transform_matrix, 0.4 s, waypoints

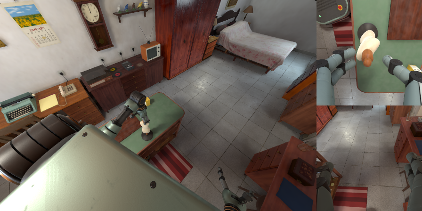R 329 -298 304, 85 -18 -50, -23 -97 -3, 126, tips 0 -75 146, 12 74 147, -12 74 147. L 408 320 292, 2 1 -100, 37 93 2, 48, tips 0 33 145, 12 -32 147, -12 -33 147. Base. Head 30 52. Camera 116 12 967, 53 32 -78, 50 -87 -1
right matrix: 0.480 -0.227 0.847 0.329 -0.135 -0.973 -0.184 -0.298 0.867 -0.026 -0.498 0.304; gripper: 0.126; thumb: 0.000 -0.075 0.146; index: 0.012 0.074 0.147; middle: -0.012 0.074 0.147
left matrix: -0.931 0.365 0.017 0.408 0.366 0.931 0.014 0.320 -0.011 0.019 -1.000 0.292; gripper: 0.048; thumb: 0.000 0.033 0.145; index: 0.012 -0.032 0.147; middle: -0.012 -0.033 0.147
base: 0.000 0.000 0.000
head: 0.523 0.908

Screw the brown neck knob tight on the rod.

right matrix: 0.479 -0.227 0.848 0.329 -0.135 -0.973 -0.184 -0.298 0.867 -0.026 -0.497 0.304
left matrix: -0.956 0.220 0.194 0.396 0.246 0.962 0.123 0.317 -0.159 0.165 -0.973 0.349; gripper: 0.051; thumb: 0.000 0.035 0.145; index: 0.012 -0.034 0.147; middle: -0.012 -0.034 0.147
